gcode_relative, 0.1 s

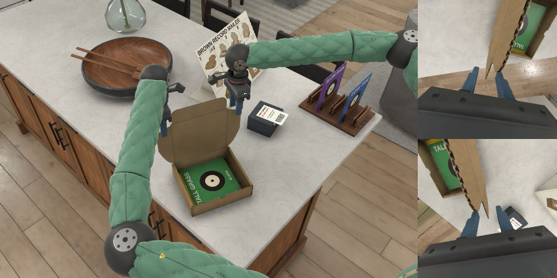R 886 -25 1169, -1 0 -100, 98 -22 0, 38. L 943 243 1170, 0 0 -100, -98 20 0, 38. Base. Camera 141 614 2049, 56 -39 -73, -58 -82 0

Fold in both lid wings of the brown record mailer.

T1 G91 G1 X-0.7 Y-0.2 Z-3.4 A-0.1 B-0.2 C0.0 S38.3
T2 G91 G1 X-0.4 Y-0.3 Z-3.1
